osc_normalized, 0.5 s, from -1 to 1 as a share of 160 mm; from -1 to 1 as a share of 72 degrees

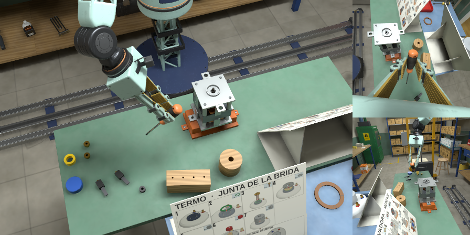R 883 -236 270, 23 45 -86, 95 -32 9, 33. Base. Camera 1534 -377 1286, -52 14 -85, 30 95 -3

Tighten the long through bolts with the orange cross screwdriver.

[0.384, -0.376, -0.497, -0.248, 0.056, 0.079, 0.99, 0.000, 0.000, 0.000]
